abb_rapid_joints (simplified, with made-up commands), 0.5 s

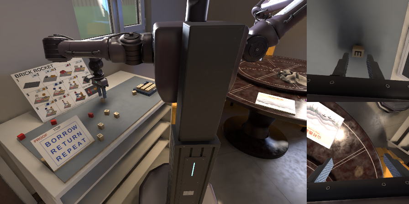R joints -4 130 -4 105 -70 36 112, 398 -465 279, 0 0 -100, 0 100 0, 110. L joints 105 88 -122 101 -74 -2 63, 370 481 60, -1 0 -100, 63 77 0, 38. Torso joints 689. Base. Camera -552 161 582, 84 -2 -53, -3 -100 -1
T_ROB_R: MoveAbsJ [-4.2,129.7,-3.6,105.1,-69.6,35.8,111.9], v10, fine, tool0;
T_ROB_R: g_MoveTo 110.0;
T_ROB_L: MoveAbsJ [104.9,88.2,-121.6,100.6,-73.7,-2.5,62.7], v10, fine, tool0;
T_ROB_L: g_MoveTo 37.9;
Set_torso [689.4];
Set_base [0.0,0.0,0.0];

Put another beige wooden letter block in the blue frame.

T_ROB_R: MoveAbsJ [-4.1,129.7,-3.6,105.1,-69.6,35.8,111.9], v10, fine, tool0;
T_ROB_L: MoveAbsJ [104.7,88.7,-121.6,100.9,-73.1,-3.1,62.5], v10, fine, tool0;
Set_base [0.1,0.0,0.0];
